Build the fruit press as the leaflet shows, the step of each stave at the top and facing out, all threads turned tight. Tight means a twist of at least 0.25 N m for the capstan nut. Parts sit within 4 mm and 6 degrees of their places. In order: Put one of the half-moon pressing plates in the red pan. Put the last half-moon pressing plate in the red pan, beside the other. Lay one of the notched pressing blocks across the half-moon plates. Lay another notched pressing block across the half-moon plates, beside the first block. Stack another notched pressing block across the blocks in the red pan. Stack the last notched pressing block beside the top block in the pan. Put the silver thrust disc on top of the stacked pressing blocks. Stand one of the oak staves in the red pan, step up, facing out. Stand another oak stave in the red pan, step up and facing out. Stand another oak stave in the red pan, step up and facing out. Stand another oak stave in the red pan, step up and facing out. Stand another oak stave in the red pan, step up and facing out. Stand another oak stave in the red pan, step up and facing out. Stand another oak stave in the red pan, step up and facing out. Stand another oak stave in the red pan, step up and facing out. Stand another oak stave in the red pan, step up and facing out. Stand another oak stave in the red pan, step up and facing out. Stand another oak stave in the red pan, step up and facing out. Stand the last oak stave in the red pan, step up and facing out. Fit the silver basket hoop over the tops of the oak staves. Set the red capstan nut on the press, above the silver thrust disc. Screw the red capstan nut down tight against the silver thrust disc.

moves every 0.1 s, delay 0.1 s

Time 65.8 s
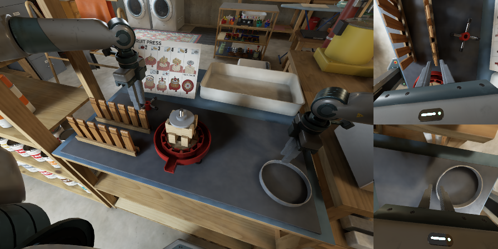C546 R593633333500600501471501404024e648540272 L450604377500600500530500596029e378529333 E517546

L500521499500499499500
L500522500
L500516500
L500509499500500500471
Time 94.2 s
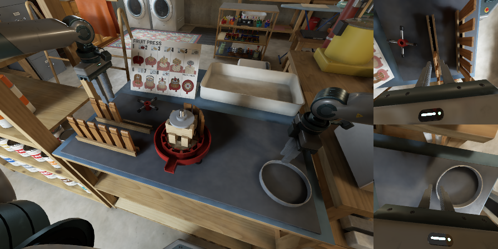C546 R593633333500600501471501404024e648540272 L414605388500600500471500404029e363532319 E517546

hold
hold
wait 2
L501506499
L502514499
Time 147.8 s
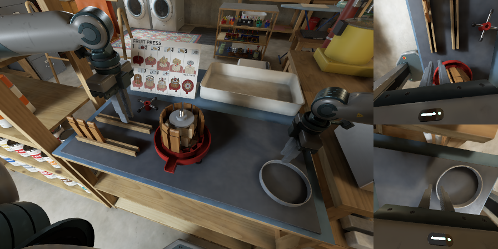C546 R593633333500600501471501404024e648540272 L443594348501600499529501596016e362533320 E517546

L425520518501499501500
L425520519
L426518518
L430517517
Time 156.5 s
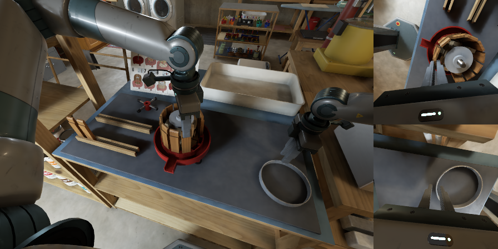C546 R593633333500600501471501404024e648540272 L498599335501600500479500598008e415515348 E517546

hold
L499500499500500500510
L499500499500500500508
hold
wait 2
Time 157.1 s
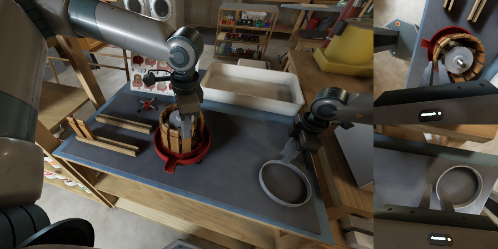C546 R593633333500600501471501404024e648540272 L497599334501600500479500598016e415516348 E517546

L499490500
L499479500
L492470502500501500500e490485491
L483468503500502500500
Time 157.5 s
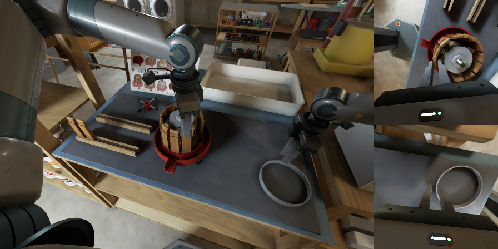C546 R593633333500600501471501404024e648540272 L497597335501600500479500598016e414515347 E517546

L466473507500505501500
L450480512500507500500
L436490515499509501500
L428498517500511500500e430523473
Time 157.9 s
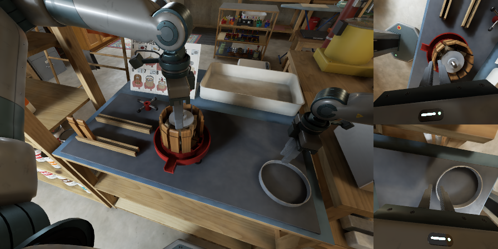C546 R593633333500600501471501404024e647540272 L487588337501600500485500599016e399513341 E517546

L425504518500511501500e430527470
L425509518500512501500e431529466
L425512517500512501500
L425514517500512501500
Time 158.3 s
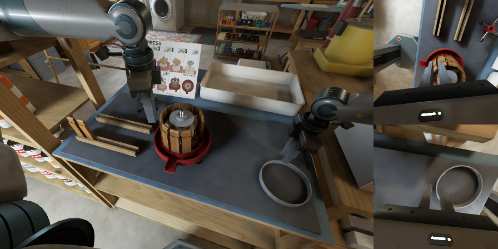C546 R593633333500600501471501404024e648540272 L465589343501600500497500600016e378522331 E517546

L425515517500512501500
L425515516500511501513
L425515516501511501500
L425515516501512501500e458531455
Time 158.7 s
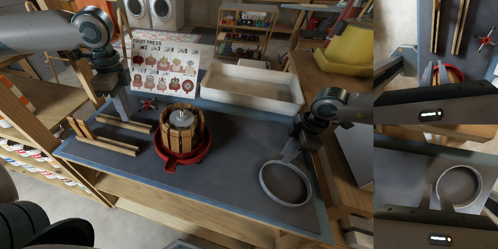C546 R593633333500600501471501404024e648540272 L442594349501600499509501600029e361533317 E517546

L425515517501512501500e464527456
L426515517500512501500
L426515517500511501500
L426515517500509501500
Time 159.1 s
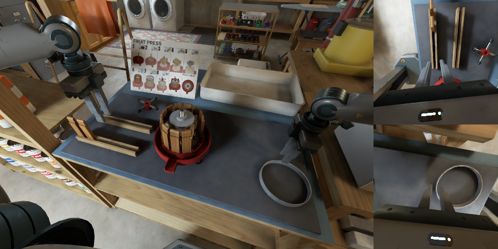C546 R593633333500600501471501404024e648540272 L419599354501600499522500598029e350542304 E517546

L429514517501506501500
L434512516
L451508512
L471504507
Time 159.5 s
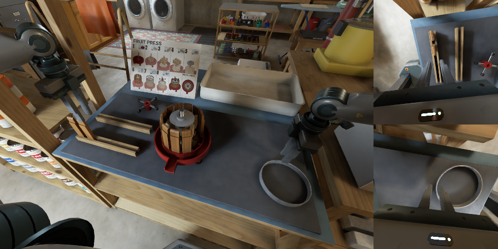C546 R593633333500600501471501404024e648540272 L400603359501600499528501596029e345547295 E517546

hold
hold
L500499499
hold
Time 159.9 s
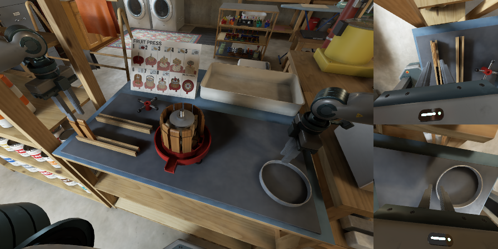C546 R593633333500600501471501404024e648540272 L393604361500600500528500596029e344549292 E517546

hold
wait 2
L502498499
hold
L502498499
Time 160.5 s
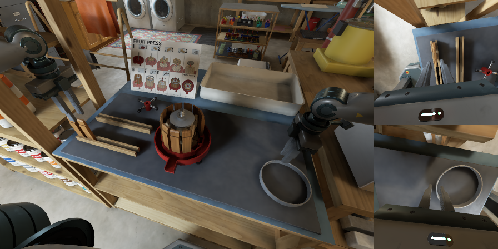C546 R593633333500600501471501404024e648540272 L393604361500600500528500596029e344549292 E517546

hold
hold
L501507498
L502515498
L502521498500501500500
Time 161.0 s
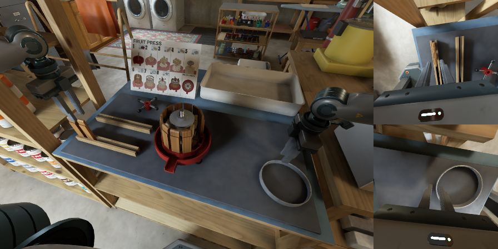C546 R593633333500600501471501404024e648540272 L393605361500600500528500596029e344549293 E517546

L502522498
L501516498
hold
hold
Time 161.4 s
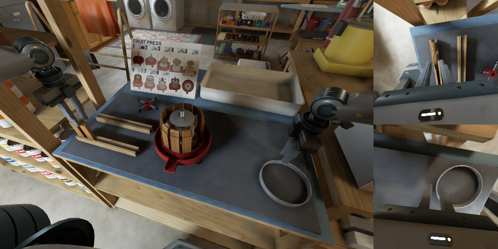C546 R593633333500600501471501404024e648540272 L393612361500600500529500596029e344550292 E517546

hold
hold
L501499499500500500471
hold
hold
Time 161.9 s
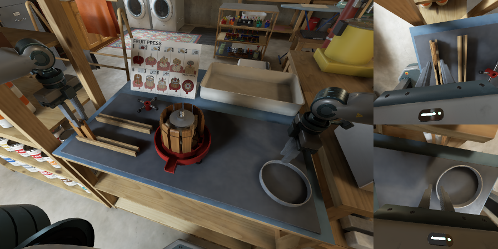C546 R593633333500600501471501404024e648540272 L393612361500600500529500596012e344550292 E517546

hold
L501493499
L500482499
L502471499
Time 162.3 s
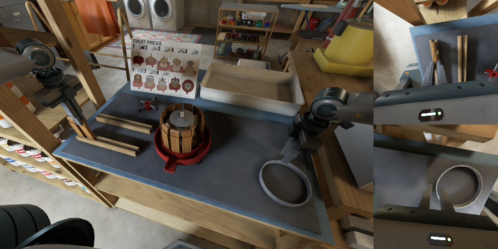C546 R593633333500600501471501404024e648540272 L393611361500600500529500596008e344550292 E517546

L504463498
L514460494
L527459489
L541460483e511483520
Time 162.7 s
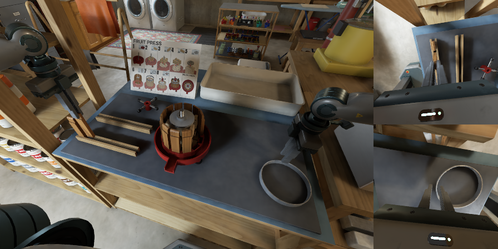C546 R593633333500600501471501404024e648540272 L395601360500600500529500596008e344549293 E517546

L554463479e514476525
L561468475
L566472473
L568476471499497500500
